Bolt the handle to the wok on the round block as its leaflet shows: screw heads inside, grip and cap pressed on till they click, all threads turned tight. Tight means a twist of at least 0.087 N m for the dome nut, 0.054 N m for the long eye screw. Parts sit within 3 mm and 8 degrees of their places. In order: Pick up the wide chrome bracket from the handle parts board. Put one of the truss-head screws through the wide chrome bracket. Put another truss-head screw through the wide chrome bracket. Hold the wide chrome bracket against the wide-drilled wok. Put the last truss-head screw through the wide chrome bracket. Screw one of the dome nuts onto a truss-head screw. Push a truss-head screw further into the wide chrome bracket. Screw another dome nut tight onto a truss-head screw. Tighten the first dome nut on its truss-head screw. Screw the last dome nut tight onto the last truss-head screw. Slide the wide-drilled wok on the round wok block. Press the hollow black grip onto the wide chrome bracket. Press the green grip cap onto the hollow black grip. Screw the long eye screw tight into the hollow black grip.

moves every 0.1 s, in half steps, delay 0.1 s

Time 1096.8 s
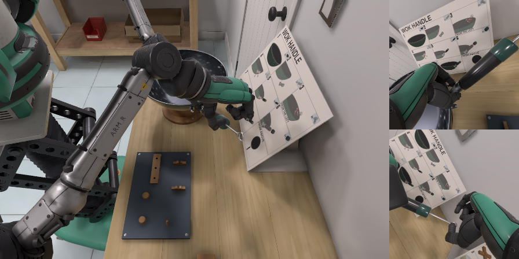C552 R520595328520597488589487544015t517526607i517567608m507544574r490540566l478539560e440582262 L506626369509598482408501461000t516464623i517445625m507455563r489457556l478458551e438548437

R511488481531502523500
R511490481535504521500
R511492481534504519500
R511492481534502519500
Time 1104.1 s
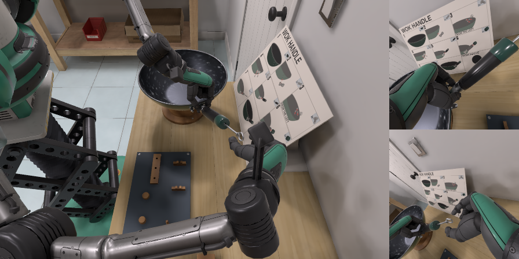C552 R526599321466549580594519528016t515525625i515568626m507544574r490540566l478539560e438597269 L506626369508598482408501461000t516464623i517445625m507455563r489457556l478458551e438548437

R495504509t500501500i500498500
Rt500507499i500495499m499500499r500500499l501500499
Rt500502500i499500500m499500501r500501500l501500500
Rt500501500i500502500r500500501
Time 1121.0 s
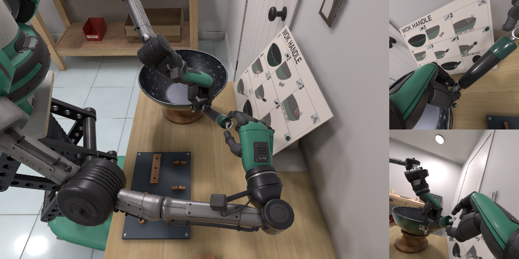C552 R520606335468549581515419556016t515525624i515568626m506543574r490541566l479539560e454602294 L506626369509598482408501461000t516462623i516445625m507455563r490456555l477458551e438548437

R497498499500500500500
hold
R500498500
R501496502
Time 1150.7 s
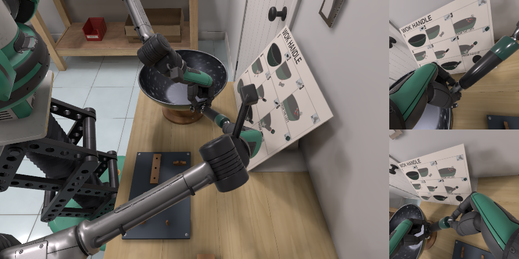C552 R520606335468550581587550503000t513542623i517547624m507543567r490541559l479540553e437575258 L506626369509598482408501461000t517464624i518445625m507455563r490456555l478458550e438548437

R500500504463556589500 Lt503470485i504530483
R500500504464556591500 Lt503472487i505528485
R500498504465554590500m500501499r499501499l500501499 Lt502480492i504521490m500500499
R497498504467550584500e568484581 Lt502485495i503517493
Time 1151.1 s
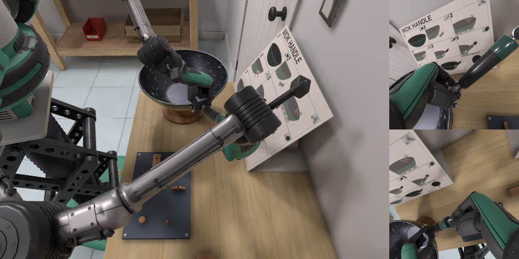C552 R520607335470551581535585460000t513542623i517547624m507543564r490542557l479541551e450577269 L506626369509598482408501461000t516462623i517445625m507455563r490456555l478458550e438548437

R497498504478530555500r499501499 Lt502482493i503520491
R497496504491512522500m500501499 Lt502478490i504524488
Rt506516494i503485493 Lt502474488i503528485
Rr500501500 Lt502471486i504531483
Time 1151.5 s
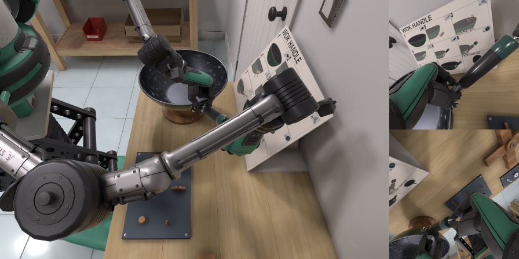C552 R520606335470552580489582443000t513542623i517547624m507545563r489543556l478542551e459575280 L506626369509598482408501461000t518463623i518445625m507455562r490456555l478458550e438548437

Rt506513495i502488494 Lt504469483i507533480m500500501
Rt505510497i502491496
Rt502502500i500501500m500499503r500499502l500499501 Lt504469484
Rt500497501i497506501m500499505l500500503
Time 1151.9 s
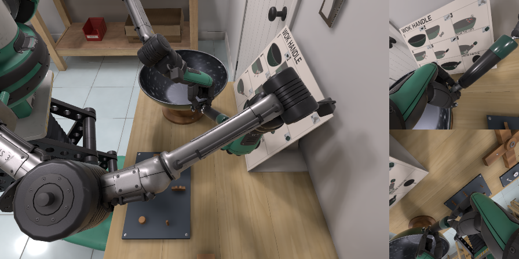C552 R520606335469551580489582443000t514542623i520547624m507545562r490543556l478542551e459575280 L506626369509598482408501461000t517462623i516445625m507455563r490456555l478458550e438548437

Rt501493501i498508501m500499505r500500503l500499503 Lt503473487i506530484
Ri498508501m500500504r500500502l500500503 Lt502480491i504523489m500500499
Rt502488501i498513501m500500504r500500503 Lt501488496i503515494
Rt501485500i498515500m500500505r500497504l501498503
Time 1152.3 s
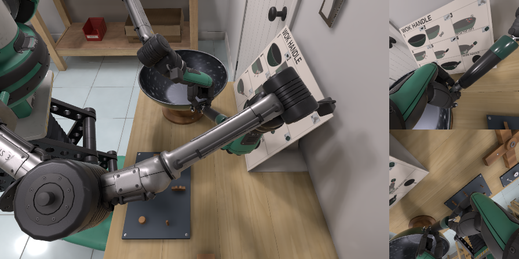C552 R520606335469551580489582444000t514537624i517554625m507544568r490543559l478541554e459575280 L506626369509598482408501461000t517462623i517445625m507455563r490456555l478458550e438548437

Rt501488500m500500502r500498504l501498503 Lt501483494i502519492
Rt500494500i499508500m500500502r500498503l501499503 Lt502478491i503522490
Rm500500502r500500502 Lt502475489i502525487m500500501
R500500500503494492500r500500502l501500502 Lt501471486i500528484
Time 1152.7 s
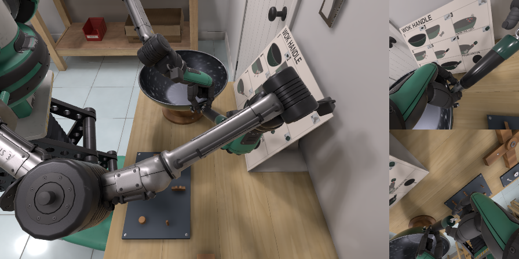C552 R520606335469551580489582443018t515523624i515569625m507544572r490540563l478539557e460575280 L506626369509598482408501461000t519464624i522446625m507455562r490456555l478458550e438548437

R500500500515474462500r500500502l500500502 Lt503468484i505530483
R500498500527456432500 Lt505467483i507531482
R497496499532446414500l500500501 Lt504470485i506528484
R497496499533444411500 Lt504468483i507531482
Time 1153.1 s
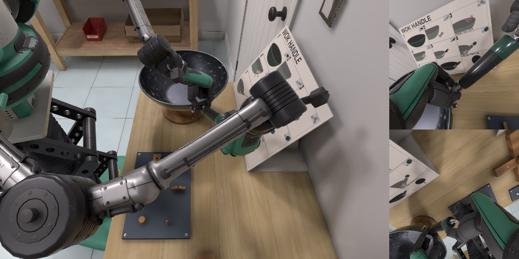C552 R520607335468551580518586452019t515523624i515570625m507544574r490540566l478539559e454576273 L506626368509598482408501461000t517463623i516447625m507455563r490456555l478458550e438548437

R497496499533444411500e427488431
R499496498535444410500
R499498498534446413500
R500498500531448416500
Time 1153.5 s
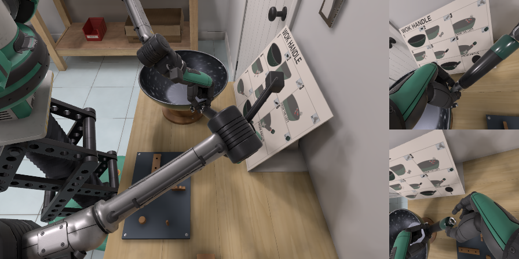C552 R520606335468552579583555498019t515523624i515570625m507544574r490540566l479539560e438575258 L506626368509598482408501461000t517462623i516446625m507455563r490456555l478458550e438548437

R501498502531450416500e472534493
R502500499533450416500e483578515
R501502497534448415500
R501502497534444413500
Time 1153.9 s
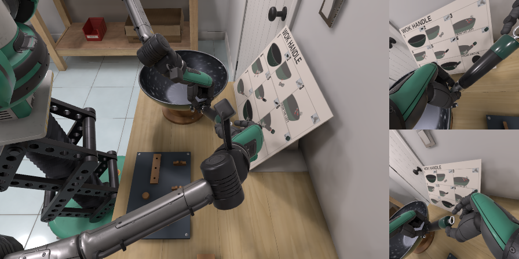C552 R520606336469553579594505534019t515523624i515570625m507544574r490540566l479539560e434582258 L506626368509598482408501461000t517462623i516446625m507455563r490456555l478458550e438548437

R500500500535444410500
R497500504535442412500
R497500504534442413500
R498498505532442414500
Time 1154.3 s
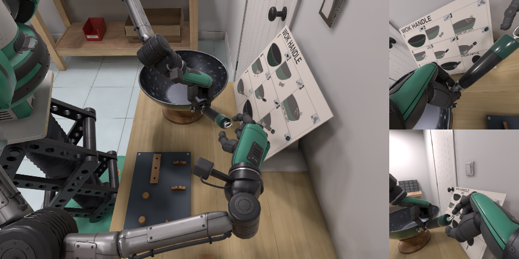C552 R520606335471553580558444559019t515523624i515570625m507544574r490540566l479539560e440600273 L506626368509598482408501461000t517462623i516446625m507455563r490456555l478458550e438548437

R496500506524460440500
R496498506511480472500
hold
hold
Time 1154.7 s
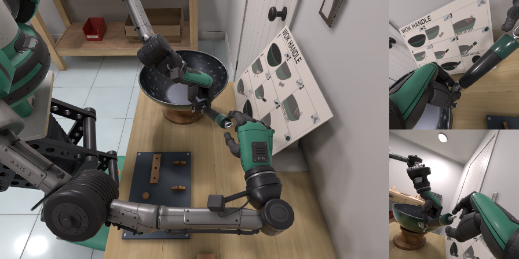C552 R520607335471552580511418557019t515523624i515570625m507544574r490540566l479539560e453599288 L506626368509598482408501461000t517462623i516446625m507455563r490456555l478458550e438548437

hold
hold
Rt500505500i500496500
hold
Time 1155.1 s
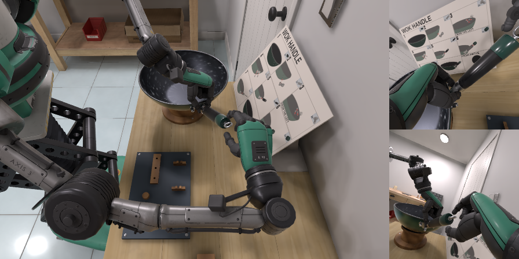C552 R520606335471552580511419557018t515524624i515570625m507544574r490540566l479539560e453599288 L506626368509598482408501461000t517462623i516446625m507455563r490456555l478458550e438548437

Rt500505500i500496500
Rt500505500i500496500
Rt500505500i500496500
Rt500504500i500496500
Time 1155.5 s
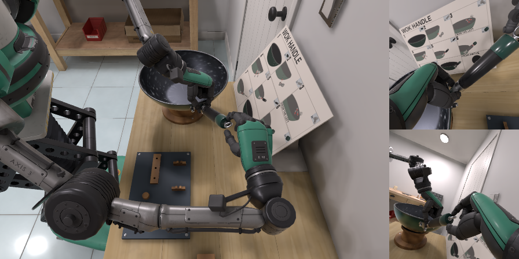C552 R520606335471552580511419557010t515530625i515565625m507544574r490540566l479539560e453599288 L506626368509598482408501461000t517462623i516446625m507455563r490456555l478458550e438548437

Rt500505500i500495500
Rt500505500i501495500
Rt500505500i501495500
Rt500505500i501494500
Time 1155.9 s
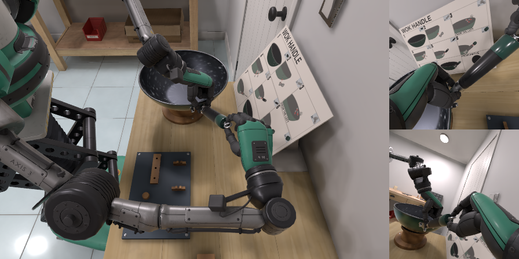C552 R520606335471552580511419557001t515536625i516561626m507544574r490540566l479539560e453599288 L506626368509598482408501461000t517463623i516446625m507455563r490456555l478458550e438548437

Rt500505500i500499500
Rt500505500 Lt503468483i507531481
Rt500505498i501492498
Rt501506497i502488497m500500498r500501498l500500498
R499500503495508513500t501506497i502489497m500500497
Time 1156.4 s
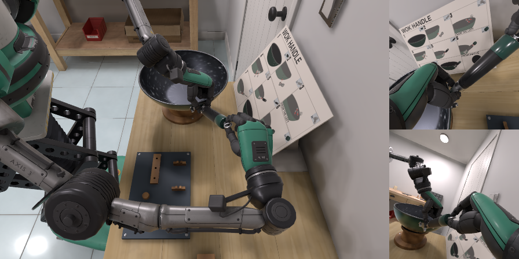C552 R520606335471552580511419557000t515540625i516561626m507544574r490540566l479539560e453599288 L506626368509598482408501461000t517463623i516446625m507455563r490456555l478458550e438548437

R500500500484530545500r500500497l501500497e450516442
R499500498473548573500m500500498r500500497l501501498
R496498497468556586500 Lt502471485i506528484
R496496497472554580500t501505498i500492497m500500498l500501499
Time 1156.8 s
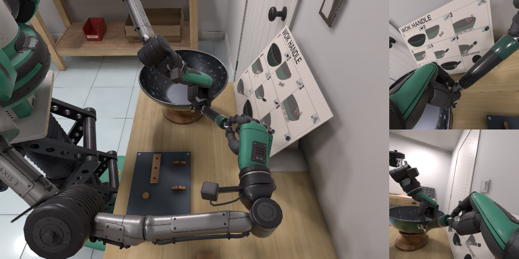C552 R520607335470553579550438560000t515542623i517556625m507544571r490540562l479540557e441600273 L506626369509598482408501461000t516463623i516446625m507455563r490456555l478458550e438548437

R500498500479542559500t501507498i501491497m500500498r500501499l500500499 Lt501478491i504521490m500500499
R500498500488528539500t501508498i501491497m500500498r500501498l500500498e477460456 Lt501481493i504518492
R502500499491522531500t502509497i502491497m500500498 Lt501477490i504522489
R500500500490520529500i501493497m500500497r500501497l500501498
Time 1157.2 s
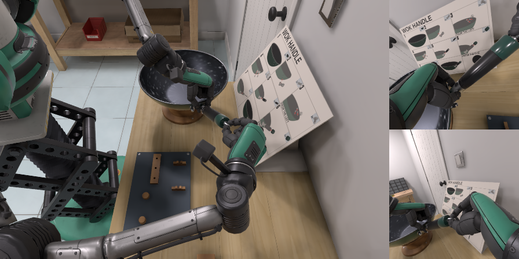C552 R520606335470552580583472549000t515542623i517552624m507544568r490541561l479540555e434592263 L506626369509598482408501461000t516463623i516446625m507455562r490456555l478458550e438548437

R498498501490520529500t501506498i500495498m500500497l500501498 Lt501480492i504519491
R498498501486524536500t501505498m500500497r500501497l500501498 Lt501481492
R499498503479536554500m500500497l500501498 Lt501478491i504523489
R499498503475546572500m500501498r500501498 Lt502474488i505527486m499500501
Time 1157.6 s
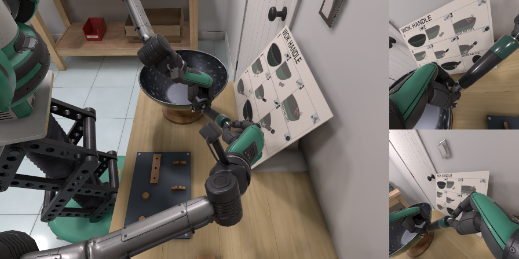C552 R520606335471552580592493538000t514543623i517550623m507544565r490542558l478541553e433586259 L506626369509598482408501461000t516463623i516445625m507455562r490456555l478458550e438548437

R498498501472550580500t502508498 Lt503471486i506530484
R499498503470552581500t503510497i501494498 Lt503468484i506533481
R499498503469554584500t503512496i501492497
R499500503468556586500t504514494i502490495
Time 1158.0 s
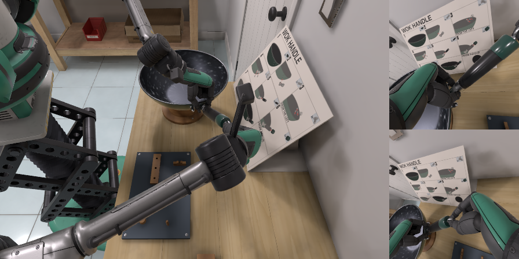C552 R520606335470552580588547502000t514543623i517550624m507545563r490543556l478542551e436575257 L506626369509598482408501461000t516462623i517445625m506455563r490456555l478458550e438548437

R500500504467558589500t504515493i503488494
R500500504466558592500t504516493i502487494m500500499e579500573
R500500504466556592500i501488494
R500498504468552586500i496490495
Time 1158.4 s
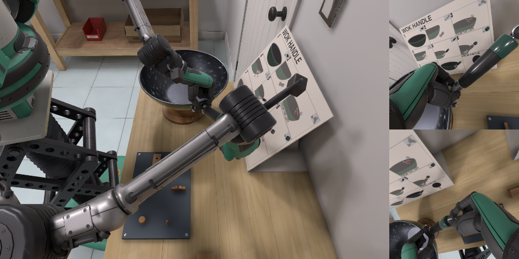C552 R520607335472552581537584459000t515544623i523547623m507545563r490543556l478542551e449577268 L506626369509598482408501461000t516461623i517445625m506455563r490456555l478458550e438548437

R497498504479534557500t504514494i494494497
R496498502490514525500i497493496 Lt503470484i507534480
Ri501490495
hold
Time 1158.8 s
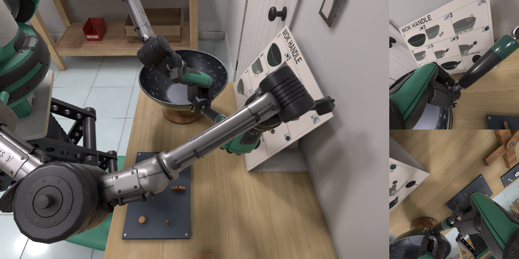C552 R520606335472553580489581442000t505546621i518546622m507545562r490543556l478542551e459576280 L506626369509598482408501461000t516462623i516446625m506455563r490456555l478458550e438548437

Lt503471485i506530483
Lt502476489i505524487m500500499
Rt511512496i501492496m500500501 Lt503472486i506528484
Rt511502499i500501499m500499504r500499502l500500501 Lt504468483i507531481
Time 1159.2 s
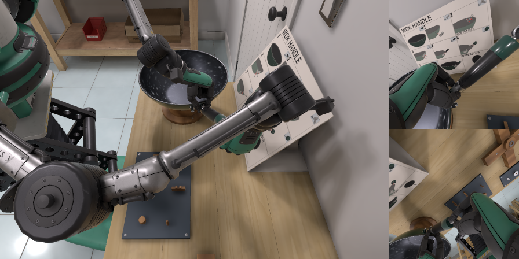C552 R520606335471553580489581442000t505546621i518546622m507545562r490543556l478542551e459576280 L506626369509598482408501461000t516463623i516446625m506455562r490456555l478458550e438548437

Rt508487502i498515502m500499507r500498506l501498505
Rt508478503i497523503m500497508r500498508l501498507
Rt507478503i497524503m499499507l500499504
Rt506482502m499500505r500499504l500500502
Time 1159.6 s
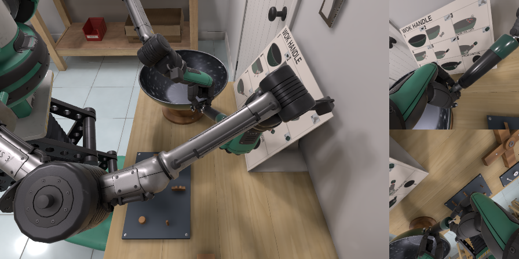C552 R520606335471553580489581442007t512531623i516563625m507543570r490541563l479540557e459576280 L506626369509598482408501461000t516462623i516446625m506455562r490456555l478458550e438548437

Rt504493501i500504501m500500502r500500502l500500502
Rt501500500m500501502l500500501
Ri500498500r500500501l500500501
Rl501499501
hold
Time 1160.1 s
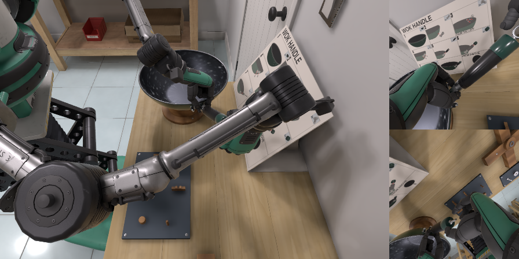C552 R520606335471553580489581443019t515523624i515570625m506544574r490540566l479539559e459576280 L506626369509598482408501461000t516462623i516446625m506455562r490456555l478458550e438548437

hold
L498500501
L498502501
L500504500
L500504500
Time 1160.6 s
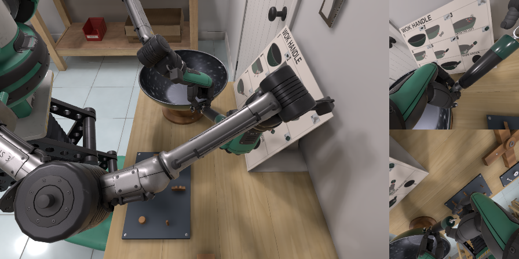C552 R520606335471553580489581443019t515523624i515570625m506544575r490540566l479539560e459576280 L506626369509598482408501461000t516462623i516446625m506455562r490456555l478458550e438548437

hold
hold
hold
R497500499505494491500
R496504497507488481500 L499500503
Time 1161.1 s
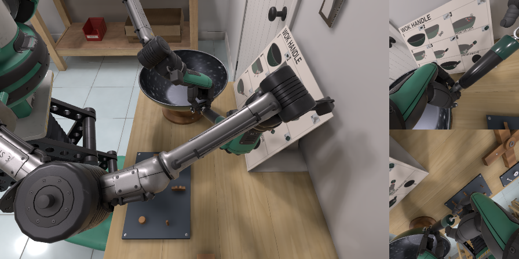C552 R520606335471553580490581443019t515523624i515570625m506544575r490540566l479539560e459576279 L506627368509598482408501461000t516462623i516446625m506455562r490456555l478458550e438549437

R497504495508486476500
R498504496508484476500 L499500503
R498504496508484476500 L498502501
R496504497508486479500
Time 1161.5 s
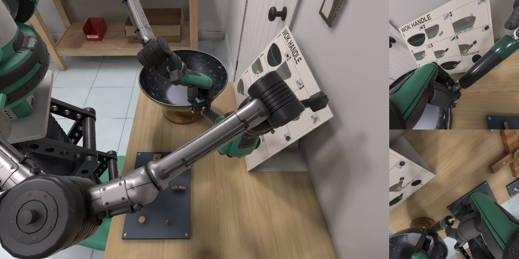C552 R520607334471552580507585447019t515523624i515570625m506544575r490540566l479539560e455577275 L506627369509598482408502461000t517462623i516446625m506455562r490456555l478458550e438549437

R496502497505492487500 L498502501t502471485i506528484
R499502498502496495500 Lt502470484i506530483
Lt503468483i507531482
hold
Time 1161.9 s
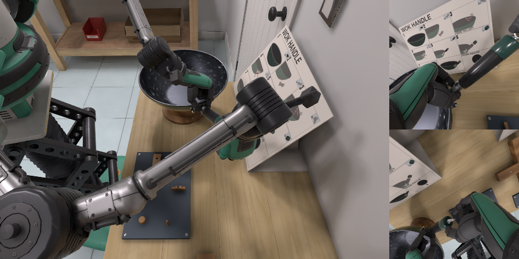C552 R519608334471552580519585451019t515523624i515570625m506544575r490540566l479539560e453577272 L506627369509598482408502461000t516462623i517446625m506455562r490456555l478458550e438549437

Rt500502500i500498500 Lm500500501
Rt500504500i500496500
Ri500496500
Rt500504500i500496500
Rt500504500i500496500
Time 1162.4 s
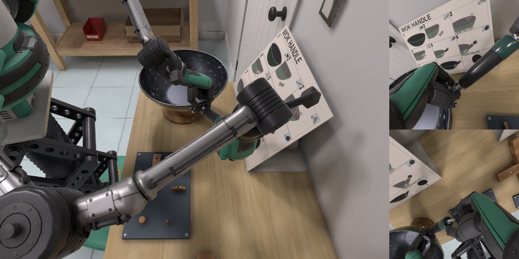C552 R519608334471552580519585451014t516526624i515567625m506544575r490540566l479539560e453577272 L506627369509598482408502461000t516462623i516446625m506455563r490456555l478458550e438549437

Ri500496500
Rt499503500i500495500
Rt499503500i500495500
Rt499504500i500495500
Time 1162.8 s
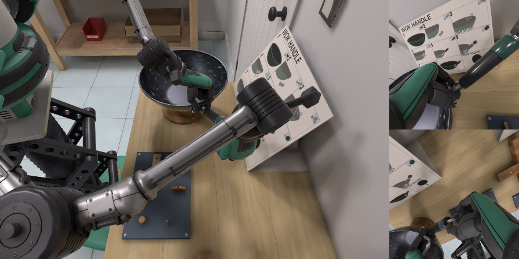C552 R519608334471552580519585451008t515530624i516562625m506544575r490540566l479539560e453577272 L506627369509598482408502461000t517462623i516446625m506455563r490456555l478458550e438549437

Rt500504500i500495500
Rt500504500i500495500
Rt500504500i500495500
Rt500504500i501495500
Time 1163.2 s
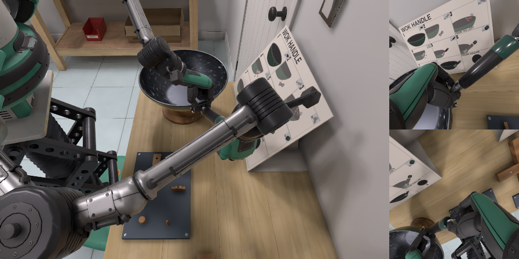C552 R519608334471552580519585451000t515535624i516556626m506544575r490540566l479539560e453577272 L506627369509598482408502461000t517462623i516446625m506455563r490456555l478458550e438549437

Rt500504500i501495499
Rt500505500i500498500
Rt500505500
Rt501505498i501494498m500500499
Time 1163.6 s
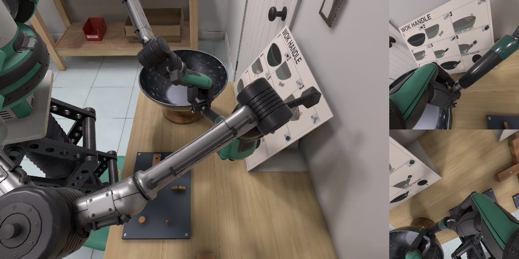C552 R519608334471552580519585451000t514537625i516554626m506544575r490540566l479539560e453577272 L506627369509598482408502461000t516462623i516446625m506455563r490456555l478458550e438549437

Rt502511495i503485494m500500497r500500497l500500498
hold
Rt502507497i501494497m500500497r500500497l501500497
Rt502507498i500496499m500500497r500500497l501501497
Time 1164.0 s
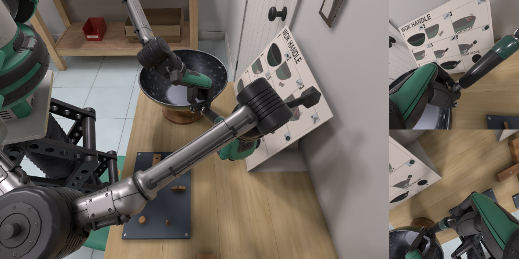C552 R519608334471552580519585451000t514541623i518547624m506544572r490540564l479539558e453577272 L506627369509598482408501461000t516462623i516446625m506455563r490456555l478458550e438549437

Rm500500497r500500497
Ri501494498m500500497r500500497l500500498
R501500502499502503500i501492497m500500497r500500497l500500498
R501500502495510513500t502509498i501492497m500500497l500500498
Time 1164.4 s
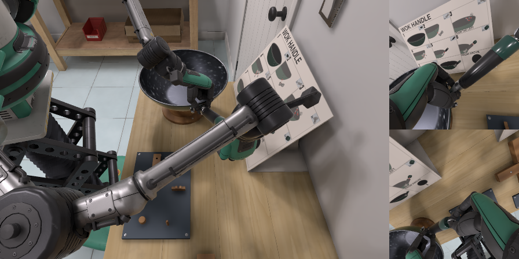C552 R519608334471552580519585451000t514540623i518548625m506544568r491540561l479540555e453577272 L506627369509598482408501461000t516462623i516446625m506455563r490456555l478458550e438549437

R501500502491516522500m500500497r500501497l500501498
R499500503493512519500m500500497l500501498
R499500503t503512496i502490496m500500497
Rt503514495i502488495m500501498r499501499l500501499
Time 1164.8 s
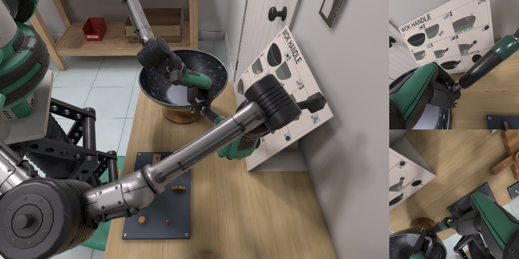C552 R519608334471552580506584447000t513541624i517548625m506544565r491541558l479540552e455577275 L506627369509598482408501461000t516462623i516446625m506455563r490456555l478458550e438549437

Rt504516494i502486494r499501499l500501499
R501500502498500501500t504518493i502483492
R501500502494508512500t503512496i501490496r500501499
R501500502492514521500t503508497i501493497
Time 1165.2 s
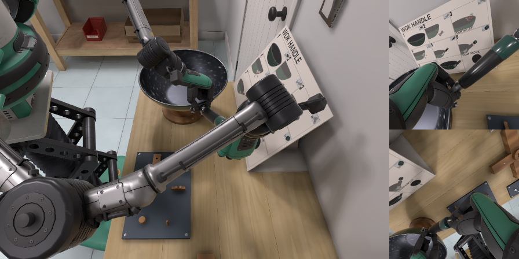C552 R519608334471552580504584446000t513541624i518547624m506545563r490542557l478542551e456577276 L506627369509598482408502461000t516462623i516446625m506455563r490456555l478458550e438549437

R501500502494510516500t504509497r500502499
Rt504511496i501491496
Rt504510497i500494498
hold
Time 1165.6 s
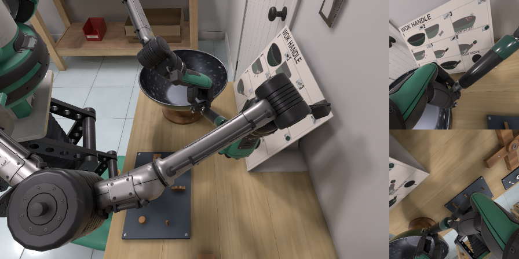C552 R519608334471552580493582444000t513540624i518547624m506545563r490543556l478542551e458577278 L506627369509598482408501461000t516462623i516446625m506455563r490456555l478458550e438549437

R498500501499502503500i500494498
R498500501496508511500
R500500500493512517500e512486512
R501500502494508514500
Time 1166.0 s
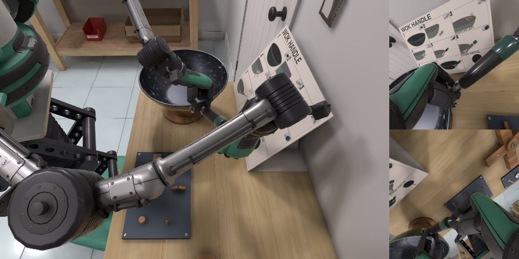C552 R519608334471552580487581443000t513541624i517548624m506545563r490543556l478542551e459576279 L506627369509598482408501461000t516462623i516446625m506455563r490456555l478458550e438549437

Rt504511497i501492497
Rt504510497i501493497
Lt502468484
hold
